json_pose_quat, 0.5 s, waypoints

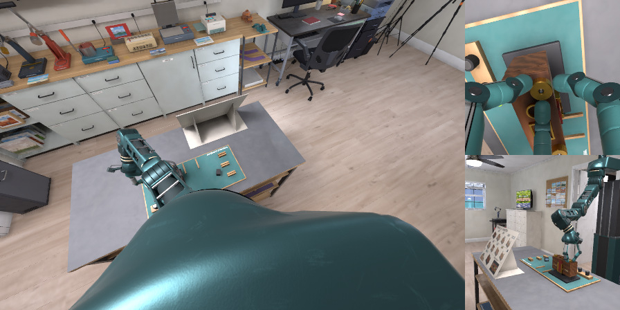R 512 271 141, 0 0 -100, 79 -61 0, 26, tips 0 -21 152, 19 11 152, -19 11 152. Base. Camera 92 -23 858, 46 -18 -87, -35 -94 0
{"arm": {"position": [0.512, 0.271, 0.141], "rotation": [0.002, -0.898, -0.440, -0.001], "gripper": 0.026, "thumb": [0.000, -0.021, 0.152], "index": [0.019, 0.011, 0.152], "middle": [-0.019, 0.011, 0.152]}, "base": [0.000, 0.000, 0.000]}

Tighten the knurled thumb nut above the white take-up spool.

{"arm": {"position": [0.511, 0.271, 0.138], "rotation": [0.001, -0.945, -0.327, -0.001], "gripper": 0.005, "thumb": [0.000, -0.012, 0.148], "index": [0.008, 0.004, 0.147], "middle": [-0.008, 0.004, 0.147]}}
